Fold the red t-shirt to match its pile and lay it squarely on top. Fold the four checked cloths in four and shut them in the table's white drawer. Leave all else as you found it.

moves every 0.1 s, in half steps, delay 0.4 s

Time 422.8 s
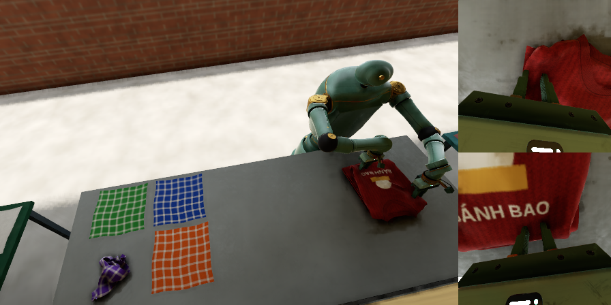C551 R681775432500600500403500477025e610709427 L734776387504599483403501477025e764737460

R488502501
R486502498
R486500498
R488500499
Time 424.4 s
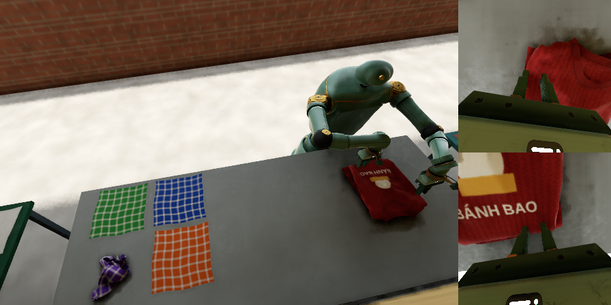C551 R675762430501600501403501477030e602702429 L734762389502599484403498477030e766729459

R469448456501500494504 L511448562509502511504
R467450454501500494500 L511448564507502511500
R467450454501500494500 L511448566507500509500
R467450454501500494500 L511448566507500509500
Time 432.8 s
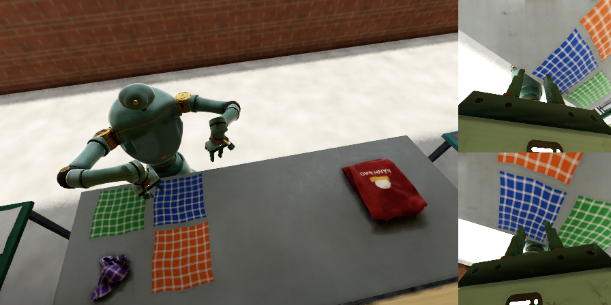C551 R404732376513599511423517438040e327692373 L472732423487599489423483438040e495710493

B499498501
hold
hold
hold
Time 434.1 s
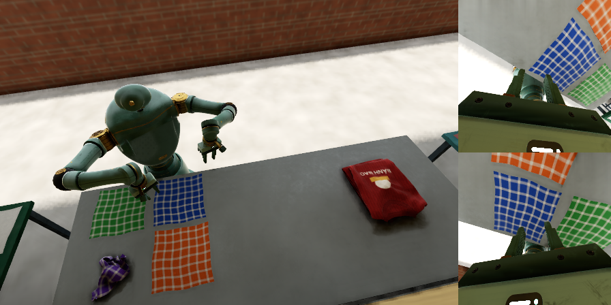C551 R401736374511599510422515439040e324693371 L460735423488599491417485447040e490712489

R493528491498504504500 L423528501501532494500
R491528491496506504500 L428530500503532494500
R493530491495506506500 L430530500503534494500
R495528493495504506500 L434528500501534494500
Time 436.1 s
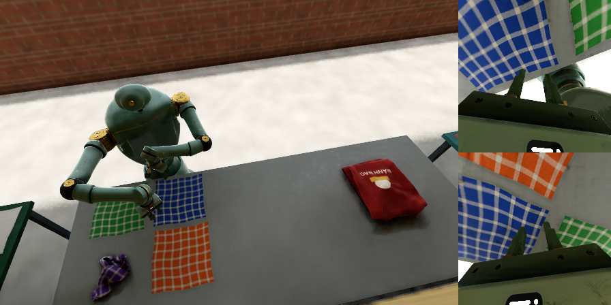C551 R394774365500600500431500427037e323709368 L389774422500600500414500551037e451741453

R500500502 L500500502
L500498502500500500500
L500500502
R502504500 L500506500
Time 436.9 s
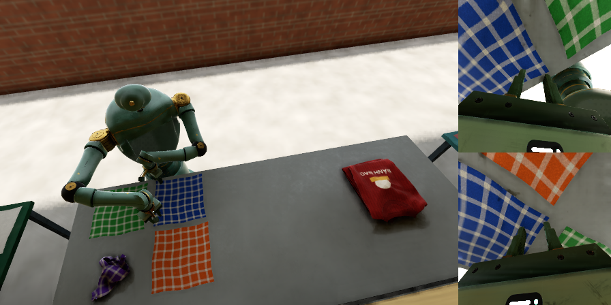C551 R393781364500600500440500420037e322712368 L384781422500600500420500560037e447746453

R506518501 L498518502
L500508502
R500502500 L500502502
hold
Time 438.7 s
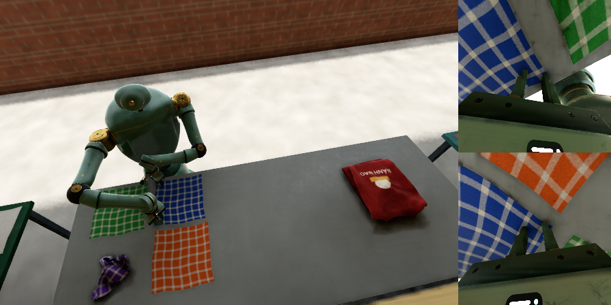C551 R395788364500600500440500420029e326716368 L383789422500600500420500560029e445753456

L500502500
R498506500500500500493 L500502500500500500496
L500504500
R500504500500502500495 L500504500500500500495
hold
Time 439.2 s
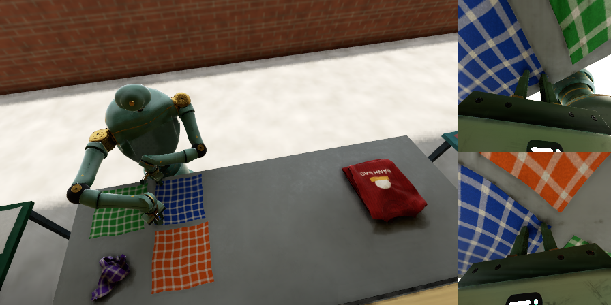C551 R395788364500600500441500420026e325716368 L383789422500600500420500560022e445753456

R498504500500500502495 L500502500500500500496
R498506500
R500506500500500500497 L500504502500500500497
R498504500
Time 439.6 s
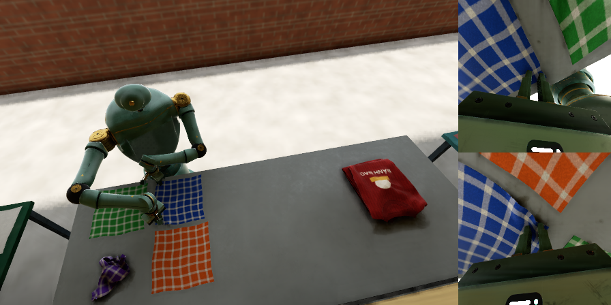C551 R395788364500600500440500420015e325716368 L383789422499600500420500560014e445753456

R498504500500500500495 L502504500502500500495
hold
hold
R500506500
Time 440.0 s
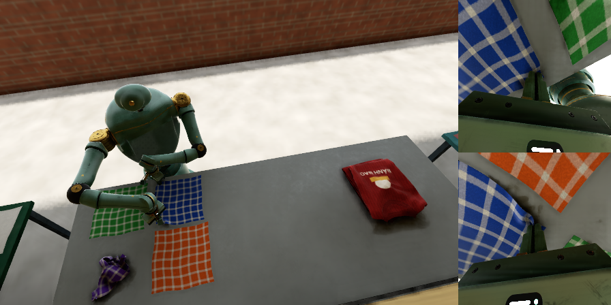C551 R395788364500600500440500420003e325716368 L383789422499600500420500560003e445753456

hold
hold
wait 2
R500500500500500500510 L502496500498500498510
R500496500500500500526 L502490500498500498526
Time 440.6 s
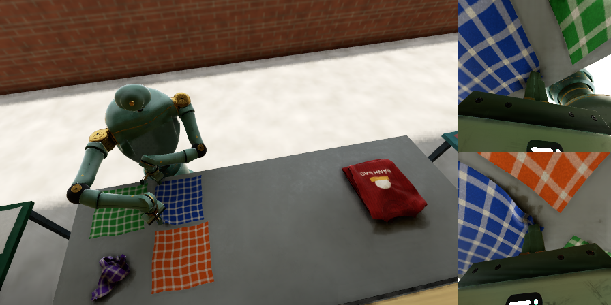C551 R395788364500600500440500420000e326716368 L383789422499600500420499560000e445753456

R500492502 L502488498
R501488506500500500519 L504488498500500498519
R503490510 L509488495
R505492513500500500510 L513492491500500500510
R505494513 L513496489
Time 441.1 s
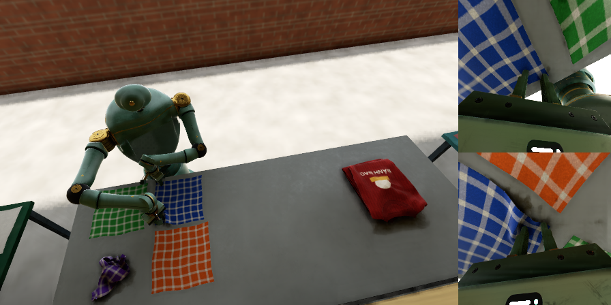C551 R395788364500600500440500420026e325716368 L384788421500600500420500560026e446751455

R505496511 L511498493
hold
R500500504
L500498500
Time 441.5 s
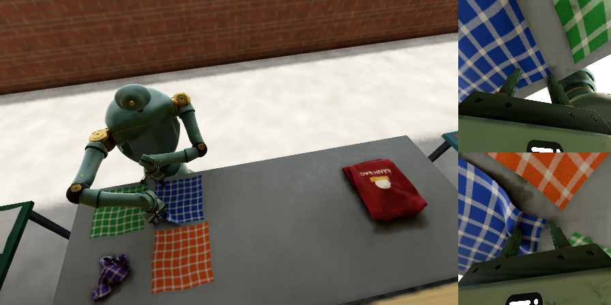C551 R396786366500600500440500420055e326715368 L386786420500600500420500560055e447750455

hold
hold
R507504505 L498504500
R515508508 L496508498
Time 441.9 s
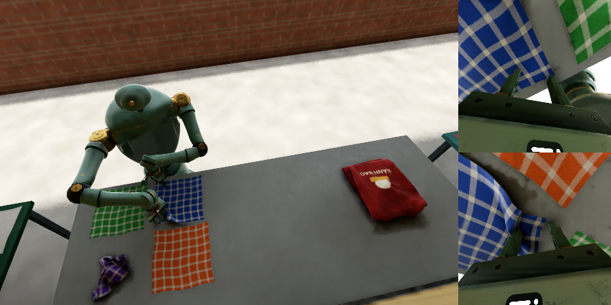C551 R396786367500600500440500420055e326715368 L387786419500600500420501560055e447749455

R519510510 L496512498
R517508510 L496510498
R511504505
L498502500
R500500502
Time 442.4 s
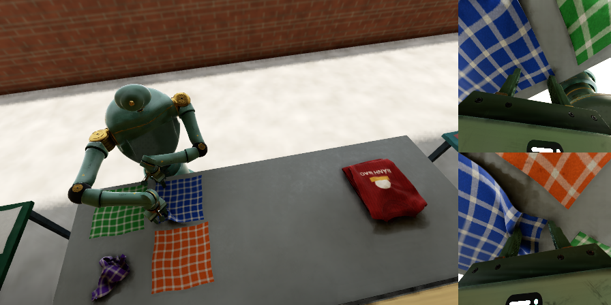C551 R399787368500600500440500420055e329716368 L386787419500600500420500560055e447751455

hold
hold
R500502502 L500500500
R500504502 L500502500
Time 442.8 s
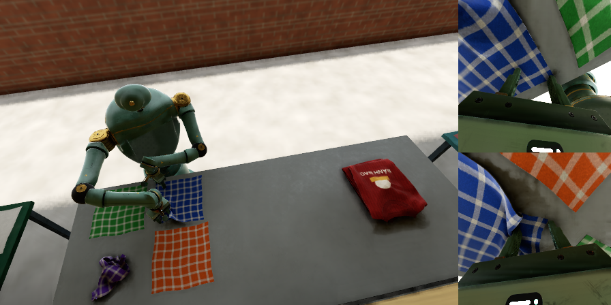C551 R400788368500600500440500420055e330716368 L386788418500600500420500560055e446751455

R500506500 L500504502
R500508500500502500492 L500506502500500500494
L500506500
R500506500 L500506500
R498506500
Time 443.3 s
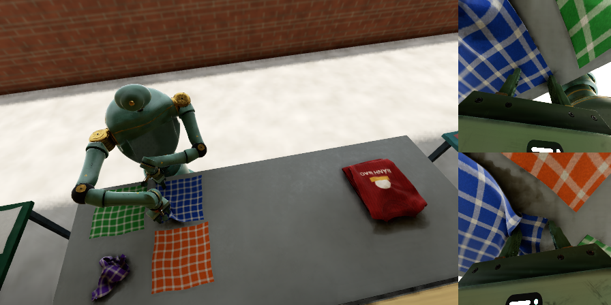C551 R400788368500600500440500420055e330716368 L386789418500600500420501560055e446752455

R498506500500500502496 L502506498500500500493
hold
R498506500500500502494 L502504498500500498495
hold
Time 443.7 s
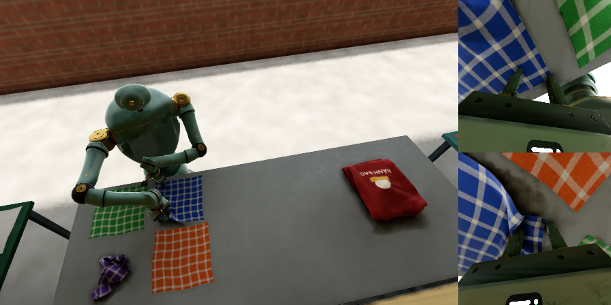C551 R400788369500600500440500420047e330717368 L386789419500600500420500560049e446752456

R498506500500500500494 L502504500500500498494
hold
R498506500500500502494 L502504500500500500494
hold
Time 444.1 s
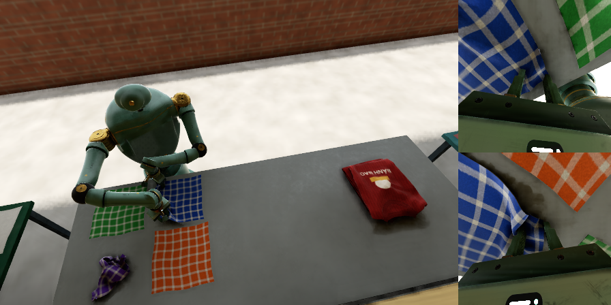C551 R400788369500600501440501420038e330717368 L386789418500600500420500560038e446752455

R498506500500500502495 L502504500500500500495
hold
R498506500500500500494 L500504500500500498494
hold
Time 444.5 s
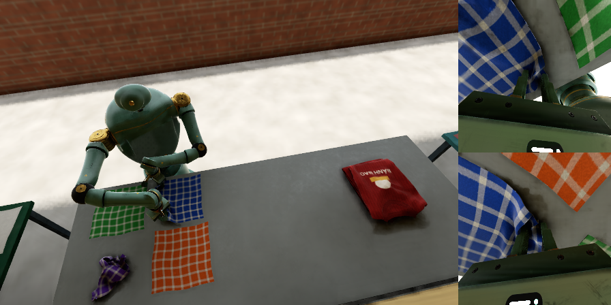C551 R400788369500600501440500420021e330717368 L386789419500600500420500560021e446752456

R498506500500500500495 L500504500500500498495
hold
R498506500500500502496 L502506500500500500497
hold
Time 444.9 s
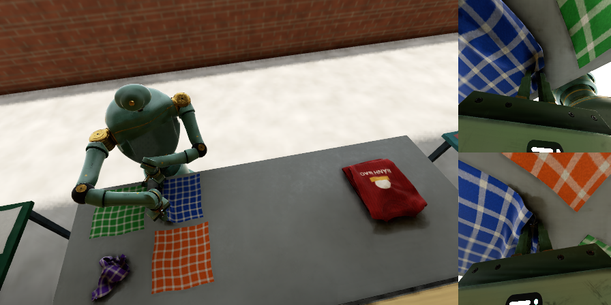C551 R400788369500600501440501420015e330717368 L386789419500600500420500560015e446752455

R498506498500500502495 L502504500500500500495
hold
hold
R498506500498500500500
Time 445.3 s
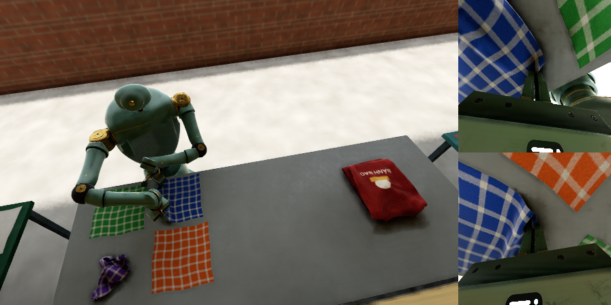C551 R400788369500600501440501420004e330717368 L386789419500600500420500560005e446752456

hold
L500506500
hold
hold
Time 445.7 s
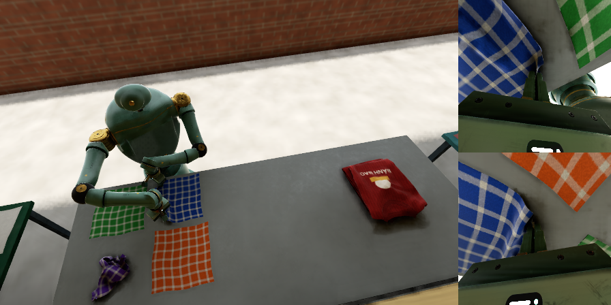C551 R400788369500600500440500420003e330717368 L386789419500600500420500560003e446752456

R498494498500508502500 L502492500500494500500
R496482498500516502500 L504478500500486500500
R498464496500524500500 L506462503500476500500
R498454498502530502500 L507454505500468500500
R500460498502534504500 L509458505498466502500
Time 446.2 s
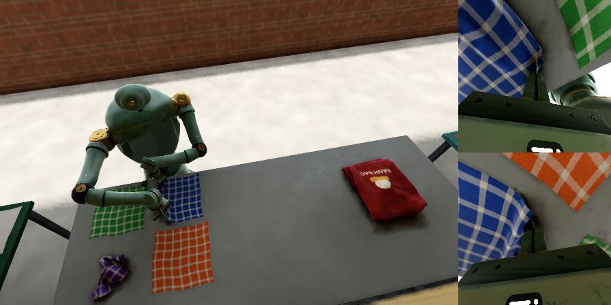C551 R400788369500600500438500421003e330716368 L386789418500600500419500559003e446751455

R504472500501534506500 L512470503498466504500e522476503
R510476501501534506500 L518476504497466506500e525486507
R514476502501536506500 L522476505497464506500e531484510
R516476504501536506500 L523476507495466506500
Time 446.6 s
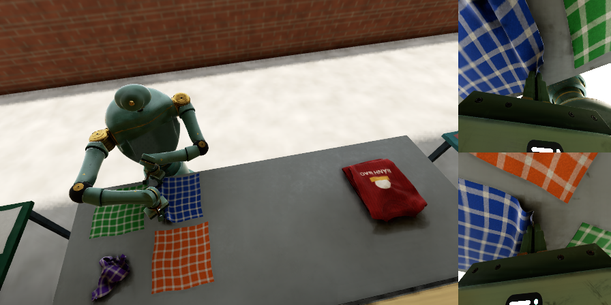C551 R400780368498600501422499438003e330713368 L388780419499600498408500538003e450742453

R518476504501534506500 L525476507496468504500
R514480502502526504500 L521480506498472504500
R512486501502520502500 L516486504500480504500
R506492501 L508492503500490502500
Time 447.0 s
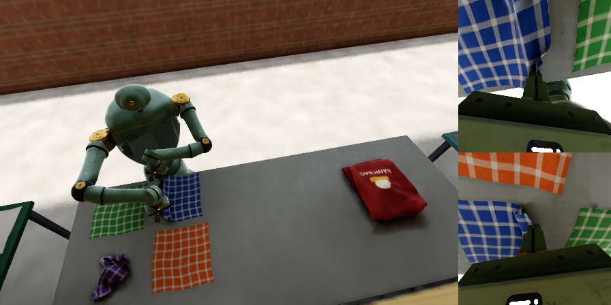C551 R403775368494600504409496459003e334711369 L392775420496600495401497515003e456738455

L504496502500496500500
hold
hold
hold
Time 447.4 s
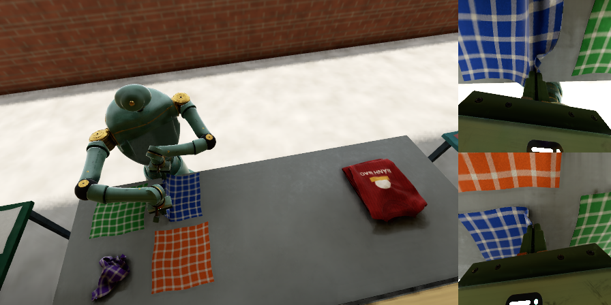C551 R405773369493600506405495470003e337710369 L395772420495600494400495503003e461735457

B502503500
L498500502 B506509500
B510516500
B514522500
B517527500
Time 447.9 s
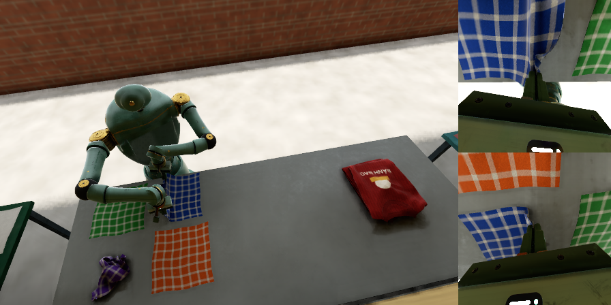C551 R405772369493600506405495470003e338710369 L396772421495600494400495502003e462735457

B519530499
B520531499
B519530500
B517528500
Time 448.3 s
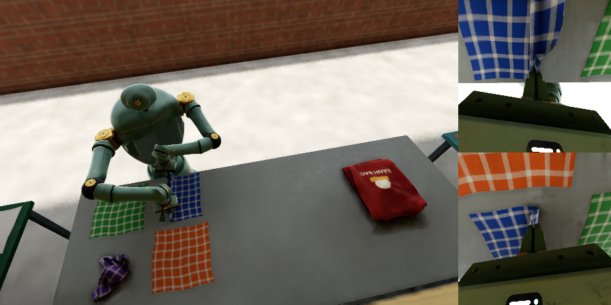C551 R415772370493600506405495470003e348710370 L406772422495600494400495502003e472735458

B515524500
B511517500
B507510500
hold
